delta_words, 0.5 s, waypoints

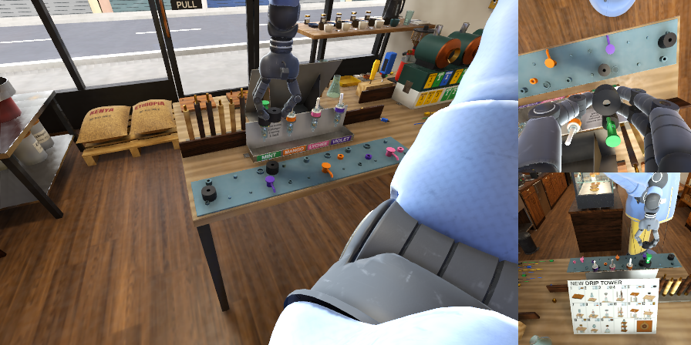R 50 344 680, -4 100 -1, -100 -4 -6, 36, tips 0 -29 176, 15 29 178, -15 30 177. Base. Camera 1374, 0 66 75, 100 0 0

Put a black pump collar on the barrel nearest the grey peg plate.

R right 72 up 17 away 124 ccw 16 close 15t500510497i500492497m500492498 B500500500
